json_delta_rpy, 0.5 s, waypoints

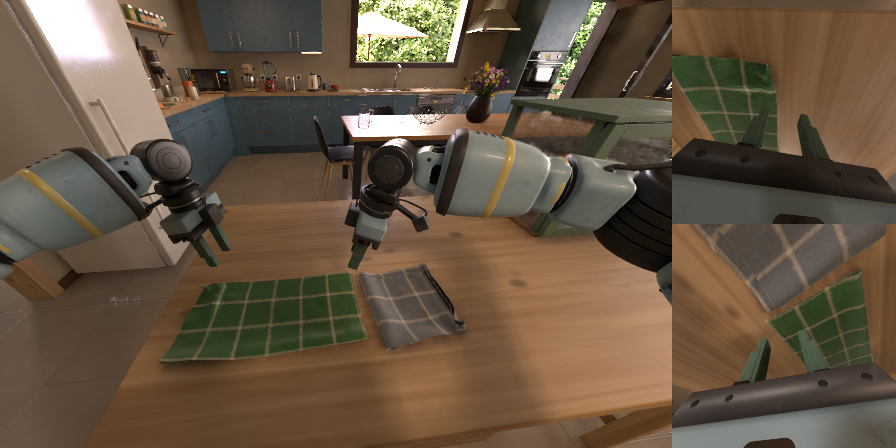R 579 -103 887, 6 24 -97, -95 32 2, 40. L 633 191 881, -6 -18 -98, 97 -24 -2, 40. Base. Head -8 35. Camera 234 -12 1216, 81 -11 -57, -14 -99 0

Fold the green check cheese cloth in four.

{"right": {"position": {"x": -91.0, "y": 0.0, "z": 3.1}, "rotation": {"roll": 2.7, "pitch": -1.4, "yaw": -33.4}}, "left": {"position": {"x": -13.8, "y": -89.8, "z": 6.8}, "rotation": {"roll": 3.7, "pitch": -1.7, "yaw": -29.5}}, "base": {"forward": -0.1, "left": -0.2, "turn_left": 0.0}, "head": {"pan": 0.0, "tilt": 0.1}}
